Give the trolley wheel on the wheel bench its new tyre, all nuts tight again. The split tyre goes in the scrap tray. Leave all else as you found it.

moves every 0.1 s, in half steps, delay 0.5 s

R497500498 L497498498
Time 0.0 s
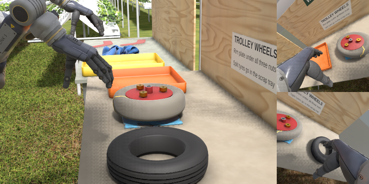C517 R464555474505599509600495494096t515488623i521606624m504606625r487607622l472604602e386552503 L449538587510599495406508468096t515512623i521394624m504394625r487393622l472396602e377533632

hold
Ri501500500r500489501l500498501
Ri502500500m501500500r500458494l502476507
Rm502500500r502436467l506446496
Rm502500500r503447447l507438468
Ri501500500r502475452l504461454
Rl502487462
Rl500501484
Rl501500495
R498494499r500500499 L498494499
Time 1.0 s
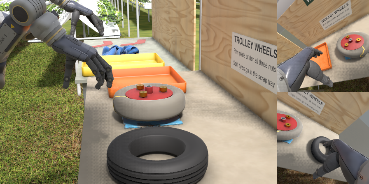C517 R464555474505599509600495494096t515488623i523605624m505606625r488565615l474579609e386552503 L449538587510599495406508468096t515512623i521394624m504394625r487393622l472396602e377533632

R498482499l501500498e503484499 L498482499e501484498
R498468496e501468498 L497468498e500470500
R498456496l500500499e501456498 L498456496e503458499
R497448498e504452500 L498448496e505452499
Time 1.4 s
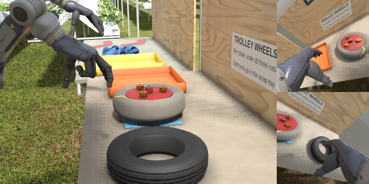C517 R464555474505599509600495494096t515488623i524605624m506606625r490540567l478539562e386552503 L449538587510599495406508468096t515512623i521394624m504394625r487393622l472396602e377533632

R497448498e504454500 L497448498e505454499
R497456498e503458499 L497456498e503460499
R498460499e501460498 L497460498e501462498
R498458499e500458500 L497458498e500460500
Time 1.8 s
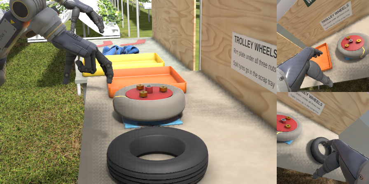C517 R464551474505599509600495494096t515488623i524605624m506606625r490540566l479539560e386549503 L449534587510599495406508468096t515512623i521394624m504394625r487393622l472396602e378529632

R498458496e500458500 L497456498e500458500
R497458498e500458500 L498458496e501458498
R497458498e501460498 L498458496e501460498
R498464499e498462499 L497464498e498464499
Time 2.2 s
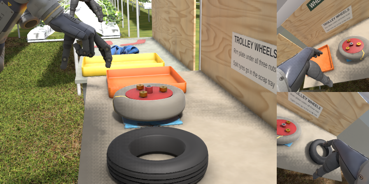C517 R464541474505599509600495494096t515488623i524605624m506606625r490540566l478539560e387539503 L449523587510599495406508468096t515512623i521394624m504394625r487393622l472396602e378519632

R499478497e496472500 L498476499e496474500
R497492498
R497498498
hold
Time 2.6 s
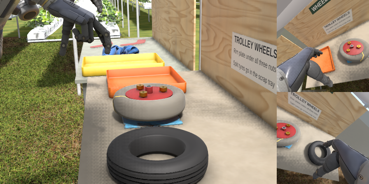C517 R464532474505599509600495494096t515488623i524605624m506606625r490540566l478539560e387530503 L449514587510599495406508468096t515512623i521394624m504394625r487393622l472396602e378510632

hold
hold
Rt500505501i500491501m500494500 L494510494494502499500t500497501i500501500m500501500r500502500l500501501
Rt500512501i500485501m500488500 L493526491486504496500t500486503i500507502m500504500r500506500l500504502
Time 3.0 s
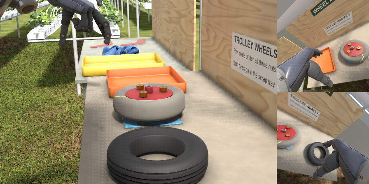C517 R464527474505599509600495494096t515488623i524605624m506606625r490540566l478539560e386524503 L449509587510599495406508468096t515512623i521394624m504394625r487393622l472396602e377504632

Ri500486501m500488500 L493548489478506494500t500495501i500505501m500505500r500505500l500503502
Rt500513500i500490500m500488500 L491564483470510492500t500493501i500507501m500503500r500507500l500505503
Rt500506500i500496500m500495500 L491574480466512491500t501476502i499517502m500508501r500505500e431604468
Rt500507500i500497500m500495500 L490578478463512492500t500497500i500504500m500507500r500505500l500502501e424604452
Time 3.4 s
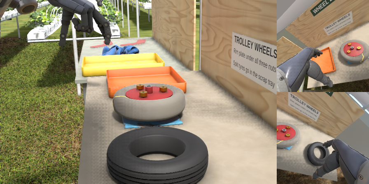C517 R464527474505599509600495494096t515488623i524605624m506606625r490540566l478539560e386524503 L449509587510599495406508468096t515512623i521394624m504394625r487393622l472396602e378505632

Rt500503500i500501500m500499500 L491582476461512491500i500501499m500505500r500505500l500503501e422604435
Rt500516500i500494500m500493500r500501498l501500499 L493582477461512491500t500506497i501497498m500506499r500505500l501506503
Rt500501500i500499500m500497500r500501500 L493576480464510490500t500504498i500501499r500505500l501507503
Rt501515499i500493500m500492499r500500499 L492568482468510491500t500499499i500504500m500505500r500505500l500507503
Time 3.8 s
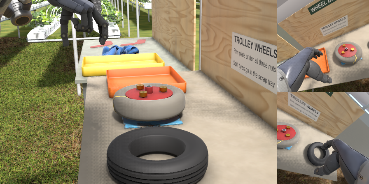C517 R464527474505599509600495494079t515499624i524591626m506595625r490540566l478539560e386524503 L448517585512598482405507470090t515503625i521400626m504398625r487398622l472399604e369520629

Rt500494500i500502500m500501500r500500501 L495550485478508494500t500495500i500506500m500505500r500505500
L496532491486504496500t500488500i500506500m500503500r500504500
Rl500500501 L496516495492502498500t501468497i500516500m500508500
Lt500492500i500505500m500503500
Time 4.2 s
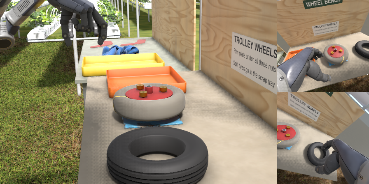C517 R464527474505599509600495494067t515506624i524588626m506589625r490540566l478539560e386524503 L447535580515587454403505478077t515498626i521407626m504405625r488405622l472403606e352542616

Lt500507500i500498500m500501500
Lt499517501i500492500
hold
hold
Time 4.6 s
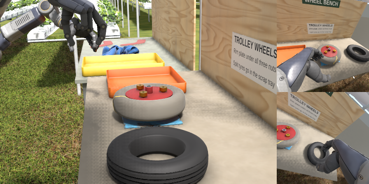C517 R464527474505599509600495494055t515514624i524584626m506584625r490540566l479539559e386524503 L446547576516575436402507483069t515495624i521412625m504411625r488411622l472411609e345552602

R495498497 L495498497
R493498496 L493496496
hold
hold
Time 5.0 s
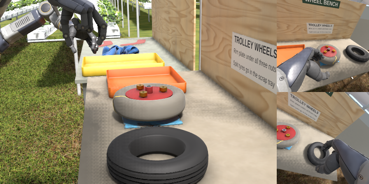C517 R464527474505599509600495494063t515508624i524586626m506587625r490540566l479539560e386524503 L446549576516573434402507483059t515489624i521416625m504414625r488413622l472411609e344553600

hold
hold
R500496496
R502490492499500497500
